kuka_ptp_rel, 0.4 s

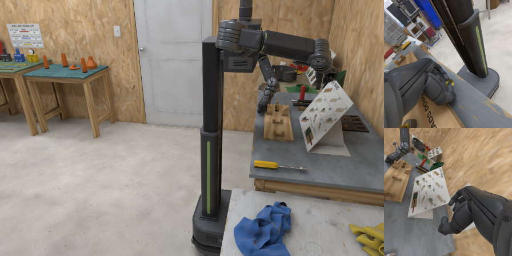R joints 38 108 -46 115 -33 51 110, 381 -358 1252, 10 18 -98, 48 85 21, 19, tips 14 18 91, 14 61 92, 5 36 62, -8 34 55, -18 33 50. L joints 13 70 -76 112 -93 42 96, 161 237 882, -13 5 -99, 33 95 0, 6, tips 15 -25 90, 15 -51 92, 5 -37 56, -8 -35 50, -18 -33 46. Torso joints 927. Base. Camera 151 -1495 1595, -23 87 -43, 97 24 -3

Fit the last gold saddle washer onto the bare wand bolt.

R: GRIP(18.7)
L: PTP_REL {A1 -0.02, A2 0.20, A3 0.00, A4 0.36, A5 -0.16, A6 -0.02, A7 0.25}
L: GRIP(2.6)
